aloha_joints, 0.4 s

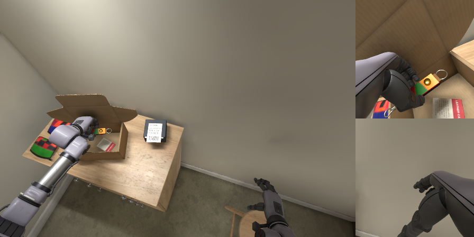R joints -17 5 109 21 -38 3, 438 -242 975, 29 30 -91, 96 -8 28, 96, tips 15 -12 123, 26 105 124, 5 106 125, -16 106 122, -40 102 103. L joints -10 41 92 17 -44 35, 451 553 998, 8 4 -100, -92 -39 -9, 29, tips 15 -23 125, 22 -69 125, 5 -64 127, -12 -63 122, -31 -63 110. Torso joints 746. Base. Camera 224 24 1765, 49 18 -85, 35 -94 0
[-0.169, 0.709, 1.600, 0.298, -0.773, 0.616, 0.30, 0.015, -0.023, 0.125, 0.022, -0.069, 0.125, 0.005, -0.064, 0.127, -0.012, -0.063, 0.122, -0.031, -0.063, 0.110, -0.293, 0.088, 1.910, 0.363, -0.666, 0.044, 1.00, 0.015, -0.012, 0.123, 0.026, 0.105, 0.124, 0.005, 0.106, 0.125, -0.016, 0.106, 0.122, -0.040, 0.102, 0.103, 0.746, 0.000, 0.000, 0.000]

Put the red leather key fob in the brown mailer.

[-0.084, 0.565, 1.364, 0.242, -0.616, 0.495, 0.14, 0.015, -0.035, 0.122, 0.023, -0.069, 0.125, 0.005, -0.052, 0.122, -0.012, -0.060, 0.121, -0.032, -0.063, 0.110, -0.294, 0.088, 1.910, 0.363, -0.666, 0.044, 1.00, 0.015, -0.012, 0.123, 0.026, 0.105, 0.124, 0.005, 0.106, 0.125, -0.016, 0.106, 0.122, -0.040, 0.102, 0.103, 0.746, 0.000, 0.000, 0.000]
